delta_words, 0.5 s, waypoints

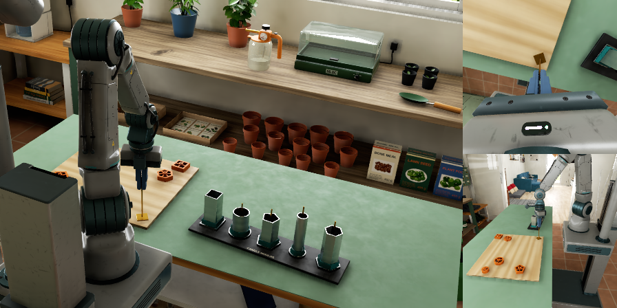R -203 919 1426, 0 100 0, 100 0 -1, 3. Base. Camera 1047, 3 49 87, 100 -6 0

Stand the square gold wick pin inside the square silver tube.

R right 2 up 18 away 1 tipaway 0 close 3 B500500500
